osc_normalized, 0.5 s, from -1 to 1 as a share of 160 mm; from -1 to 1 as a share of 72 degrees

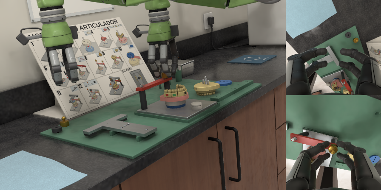R 529 95 105, 0 0 -100, 30 -95 0, 17, tips 19 -17 146, 18 16 147, -18 16 146, -18 -17 146. L 569 421 148, 0 0 -100, 88 -48 0, 29, tips 18 23 131, 18 -22 130, -18 -22 131, -18 23 131. Base. Camera -199 929 327, 68 -68 -25, -72 -68 -13

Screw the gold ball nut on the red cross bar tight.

[0.001, 0.002, -0.001, 0.002, 0.000, 0.569, 0.94, 0.000, 0.041, 0.000, 0.000, -0.053, 0.003, 0.000, -0.044, 0.003, 0.000, 0.047, -0.005, 0.000, 0.000, 0.000, 0.000, 0.000, 0.000, 0.55, 0.000, 0.000, 0.000, 0.000, 0.000, 0.000, 0.000, 0.000, 0.000, 0.000, 0.000, 0.000, 0.000, 0.000, 0.000]
